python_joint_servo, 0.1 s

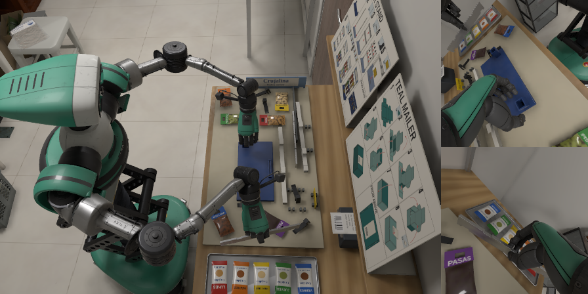R joints 94 29 -94 80 -126 107 -58, 589 -209 913, 1 -6 -100, 27 -96 6, 1, tips 15 39 124, 24 55 125, 6 55 125, -10 43 56, -22 42 51. L joints 82 48 -76 85 96 -80 -55, 524 205 894, -1 29 -96, 0 96 29, 45, tips 15 -17 124, 21 -77 125, 4 -77 126, -12 -78 122, -27 -80 109. Torso joints 240. Base. Camera 575 -680 2079, -10 57 -82, 100 6 -7
right.servo_j([1.633, 0.507, -1.636, 1.395, -2.196, 1.869, -1.016])
right.gripper.move(0.001)
right.move_thumb(0.015, 0.039, 0.124)
right.move_index(0.024, 0.055, 0.125)
right.move_middle(0.006, 0.055, 0.125)
right.move_ring(-0.010, 0.043, 0.056)
right.move_little(-0.022, 0.042, 0.051)
left.servo_j([1.429, 0.832, -1.322, 1.488, 1.677, -1.404, -0.957])
left.gripper.move(0.045)
left.move_thumb(0.015, -0.017, 0.124)
left.move_index(0.021, -0.077, 0.125)
left.move_middle(0.004, -0.077, 0.126)
left.move_ring(-0.012, -0.078, 0.122)
left.move_little(-0.027, -0.080, 0.109)
torso.move(0.240)
base.move(0.000, 0.000, 0.000)

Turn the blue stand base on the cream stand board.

right.servo_j([1.594, 0.385, -1.636, 1.183, -2.183, 1.881, -0.936])
right.gripper.move(0.000)
right.move_thumb(0.016, 0.054, 0.118)
right.move_index(0.022, 0.046, 0.122)
right.move_middle(0.006, 0.046, 0.121)
right.move_ring(-0.011, 0.042, 0.056)
right.move_little(-0.021, 0.042, 0.051)
left.servo_j([1.428, 0.833, -1.322, 1.488, 1.677, -1.402, -0.957])
left.move_little(-0.027, -0.079, 0.109)
